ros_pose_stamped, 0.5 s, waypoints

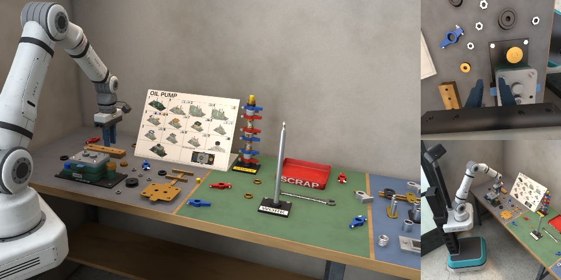R 489 297 931, 0 0 -100, -88 -48 0, 28. Base. Camera -112 -967 1459, 62 70 -35, 76 -65 3
pose: {position: {x: 0.4895, y: 0.2974, z: 0.9311}, orientation: {x: -0.860, y: 0.510, z: 0.000, w: 0.001}}
gripper: {position: 0.0280}
base: {forward: 0.0000, left: 0.0000, turn_left: 0.000}

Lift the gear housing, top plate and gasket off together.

pose: {position: {x: 0.4057, y: 0.3335, z: 0.9424}, orientation: {x: -0.864, y: 0.503, z: 0.002, w: 0.000}}
